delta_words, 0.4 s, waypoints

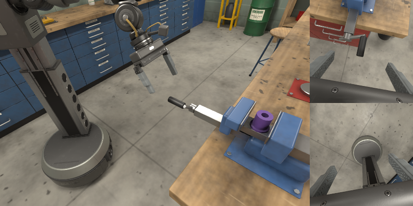R -701 92 463, 0 100 0, -100 0 -7, 110. L 7 317 474, 43 85 -32, -65 4 -76, 110. Camera 1390, -4 66 75, 100 6 0

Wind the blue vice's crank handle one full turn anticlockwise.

done
